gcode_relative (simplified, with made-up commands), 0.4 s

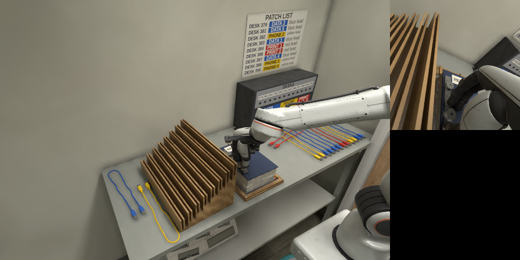R 443 232 123, 1 -2 -100, 94 -34 2, 33, tips 21 39 177, 34 93 178, 9 94 178, -14 57 94, -30 55 85. Base. Camera -99 696 705, 76 -37 -53, -45 -89 -1

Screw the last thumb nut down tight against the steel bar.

G91 G1 X-1.3 Y-0.8 Z-0.1 A0.2 B0.2 C26.7 S33.6
